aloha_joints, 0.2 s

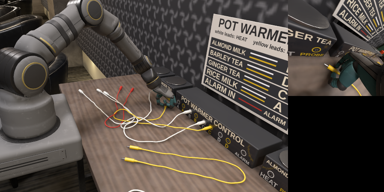R joints -35 55 -16 85 -42 32 112, 576 129 820, 7 7 -99, 67 -74 0, 8, tips 15 25 90, 15 54 92, 5 36 61. Torso joints 571. Base. Camera 93 -596 1301, 41 80 -45, 90 -44 5
[-0.619, 0.966, -0.280, 1.485, -0.729, 0.565, 1.950, 0.10, 0.015, 0.025, 0.090, 0.015, 0.054, 0.092, 0.005, 0.036, 0.061, 0.571, 0.000, 0.000, 0.000]

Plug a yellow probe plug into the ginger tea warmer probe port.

[-0.620, 0.973, -0.282, 1.483, -0.730, 0.562, 1.954, 0.01, 0.015, 0.030, 0.091, 0.016, 0.049, 0.092, 0.005, 0.036, 0.062, 0.571, 0.000, 0.000, 0.000]
